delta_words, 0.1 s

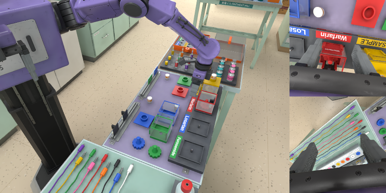R -315 294 368, 0 100 0, 76 0 65, 94. L 232 596 703, -6 100 3, 41 0 91, 66. Base. Camera 704, 0 68 74, 100 0 0

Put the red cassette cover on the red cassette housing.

R right 0 L left 24 down 14 away 55 tipnear 1 ccw 1 tipright 2 B500500500
